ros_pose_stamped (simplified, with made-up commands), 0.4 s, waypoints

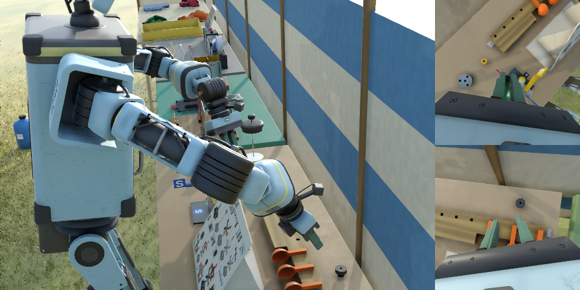R 478 -309 822, 49 9 -87, 20 -98 1, 36. L 401 93 914, 15 -40 -90, -93 -37 1, 11. Base. Camera -43 -1413 1644, 23 88 -41, 96 -28 -7
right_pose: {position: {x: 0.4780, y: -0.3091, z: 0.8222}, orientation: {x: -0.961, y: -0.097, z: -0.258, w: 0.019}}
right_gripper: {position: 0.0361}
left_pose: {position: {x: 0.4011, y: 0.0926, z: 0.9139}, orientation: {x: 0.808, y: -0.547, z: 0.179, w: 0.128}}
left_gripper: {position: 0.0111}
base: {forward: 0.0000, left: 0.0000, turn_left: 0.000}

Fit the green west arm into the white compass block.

right_pose: {position: {x: 0.4781, y: -0.3091, z: 0.8225}, orientation: {x: -0.961, y: -0.097, z: -0.258, w: 0.019}}
left_pose: {position: {x: 0.3540, y: 0.1436, z: 0.9014}, orientation: {x: 0.711, y: -0.668, z: 0.155, w: 0.155}}
left_gripper: {position: 0.0000}
